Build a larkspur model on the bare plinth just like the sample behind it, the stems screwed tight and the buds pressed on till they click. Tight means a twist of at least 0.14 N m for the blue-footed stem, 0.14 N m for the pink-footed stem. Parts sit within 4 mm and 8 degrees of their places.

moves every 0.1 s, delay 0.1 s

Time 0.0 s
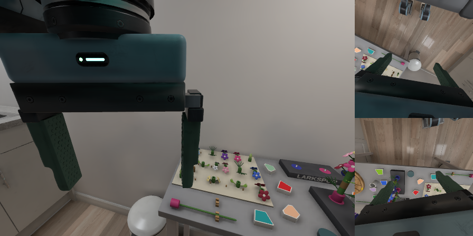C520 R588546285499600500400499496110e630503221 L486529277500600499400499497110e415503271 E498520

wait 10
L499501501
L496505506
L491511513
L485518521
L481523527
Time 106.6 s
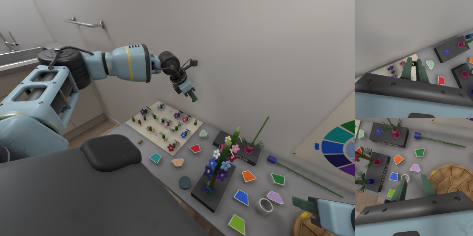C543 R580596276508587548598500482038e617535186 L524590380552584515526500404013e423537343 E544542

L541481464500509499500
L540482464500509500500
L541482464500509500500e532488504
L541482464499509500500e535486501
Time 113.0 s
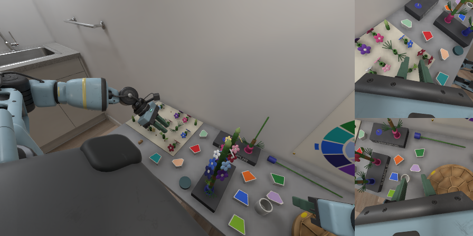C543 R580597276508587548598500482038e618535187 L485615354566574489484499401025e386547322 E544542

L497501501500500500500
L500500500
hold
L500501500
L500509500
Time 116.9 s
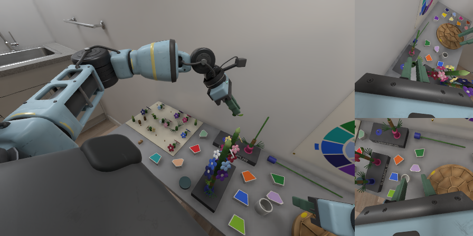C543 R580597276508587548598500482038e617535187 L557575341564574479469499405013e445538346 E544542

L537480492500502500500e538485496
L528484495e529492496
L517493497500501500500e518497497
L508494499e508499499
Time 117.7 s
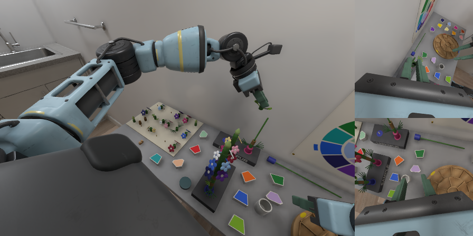C542 R580598277508587548598500482038e618535187 L571569338564574477467499406013e459534345 E544542

L509502496
L515504492501502500500
L517508490
L515509491500501500500
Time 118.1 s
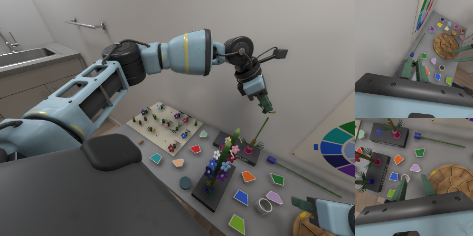C542 R580598277508587548598500482038e618535187 L576571336563574477465500406013e464535344 E544542

L509511494500501500500
L503512498
L501514500
L500518500
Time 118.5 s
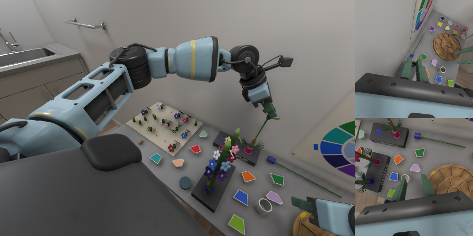C543 R580598277508587548598500482038e618535187 L578576334563574476465500407013e467538343 E544542

L500527500
L500534500
L501540500
L501541500
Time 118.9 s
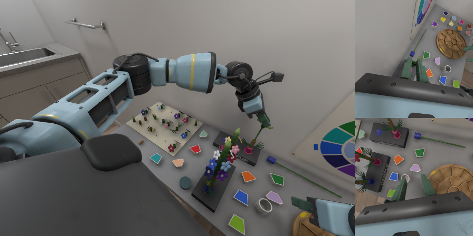C543 R580598277508587548598500482038e618535187 L578588334563574476464500407013e467542344 E544542

L501537500e502515499
L500531500
L500522500
L501515500
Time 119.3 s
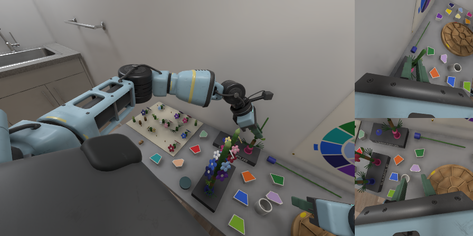C543 R580598277508587548598500482038e618535187 L578604334563574476464500407013e467551343 E544542

L501506500
hold
hold
L500501500500500500510
L500501500500500500509
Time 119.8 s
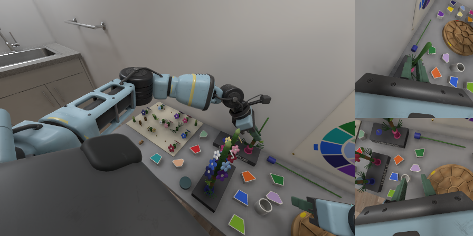C542 R580598277508587548598500482038e618535187 L578605334563574476464500407013e467552343 E544542

hold
hold
hold
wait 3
L495494502
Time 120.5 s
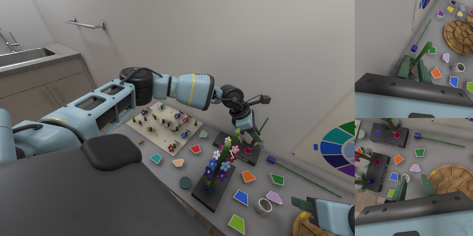C543 R580598277508587548598500482038e618535187 L578605334563574476464500407022e467552343 E544542

L489487505500500500503
L481482507500498500500
L475483507500496501500
L469493506499491503500
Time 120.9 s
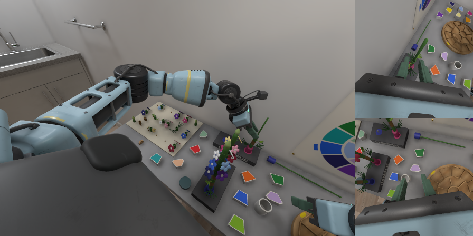C543 R580598277508587548598500482038e618535187 L572599336563574477466500406025e459548345 E544542

L466504505499486504500
L465510505500483505500
L465511505501482505500
L465511504500482504500e473491500
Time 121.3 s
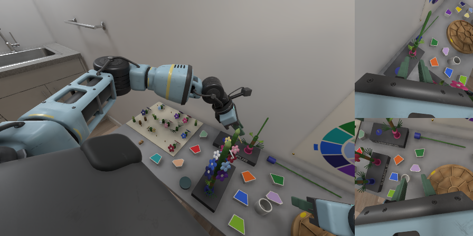C543 R580598277508587548598500482038e618535187 L558601338562578491487499401025e446543347 E544542

L465511504500482504500
L465511504500483505500
L464512504499483505500
L464511504499482505500
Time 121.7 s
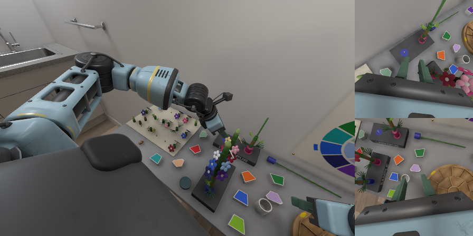C543 R580598277508587548598500482038e618536187 L542605340557582507514499401025e435543346 E544542

L463511504499482505500
L464511503498482504500
L464512503498482504500
L464511503498483504500e480501495
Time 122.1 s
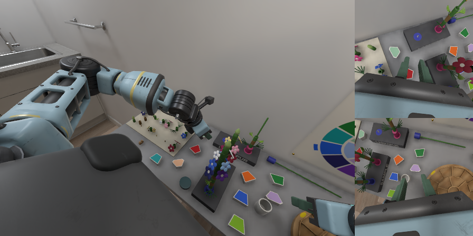C543 R580598277508587548598500482038e618536187 L526610341548585520540499408025e425545344 E544542

L463511503497483504500
L463510503497482504500
L463511503498482504500
L465511502498483504500
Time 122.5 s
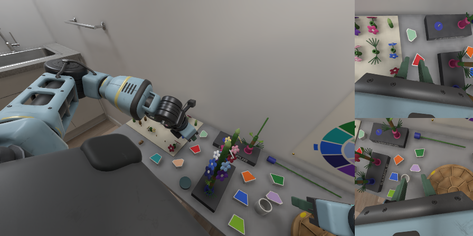C543 R580598277508587548598500482038e618535187 L510614343537588528563499422025e415546341 E544542

L467510502497484504500
L473508501498487503500
L481505501499492502500
L491503501499496501500
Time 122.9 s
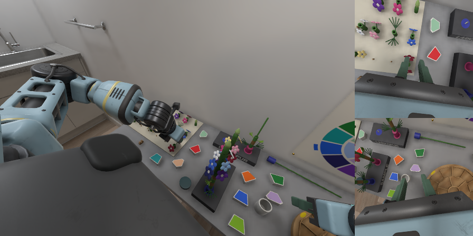C543 R580598277508587548598500482038e618535187 L497618343526591533578500437025e409548338 E544542

hold
L500500500
hold
hold
